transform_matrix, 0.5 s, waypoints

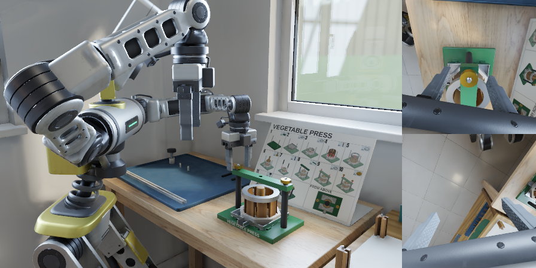R 330 -301 404, 0 0 -100, 0 100 0, 110. L 424 156 178, 0 0 -100, 80 59 0, 64. Base. Camera 421 -934 535, -11 97 -22, 99 11 -2
right matrix: -1.000 0.000 0.000 0.330 0.000 1.000 0.000 -0.301 0.000 0.000 -1.000 0.404; gripper: 0.110
left matrix: -0.595 0.804 -0.005 0.424 0.804 0.595 0.004 0.156 0.006 -0.002 -1.000 0.178; gripper: 0.064
base: 0.000 0.000 0.000

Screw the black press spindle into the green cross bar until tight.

right matrix: -1.000 0.000 -0.001 0.330 0.000 1.000 0.000 -0.301 0.001 0.000 -1.000 0.404
left matrix: -0.647 0.762 -0.004 0.417 0.762 0.648 0.004 0.169 0.006 -0.001 -1.000 0.200
base: -0.001 0.000 0.000
